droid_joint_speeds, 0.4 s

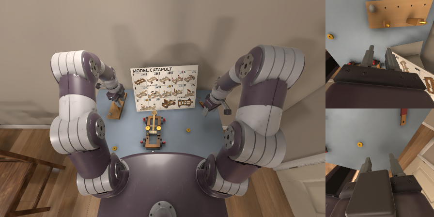R joints 12 17 25 109 1 30 -44, 395 -259 172, 0 1 -100, 52 -85 -1, 53. L joints 10 29 26 87 1 39 -120, 473 256 154, -1 -2 -100, 94 -33 -1, 34. Torso joints 744. Base. Head 0 57. Camera 12 0 806, 54 0 -84, 0 -100 0

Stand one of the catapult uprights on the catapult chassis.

[0.00, -0.01, 0.00, 0.01, 0.00, 0.00, -0.01, 0.44, 0.23, 0.45, -0.08, -0.42, 0.02, 0.04, 0.27, 0.63, 0.000, 0.000, 0.000, 0.000, 0.00, 0.00]
